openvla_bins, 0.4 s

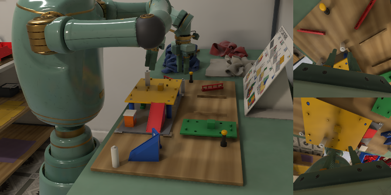R 13 -121 1196, -15 93 33, 30 36 -88, 40. L 155 -118 1377, 4 92 38, 51 31 -80, 35. Base. Camera 1338, -4 -92 -38

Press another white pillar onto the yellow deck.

129 168 62 128 130 128 92 128 133 127 128 128 128 81 128 128 128
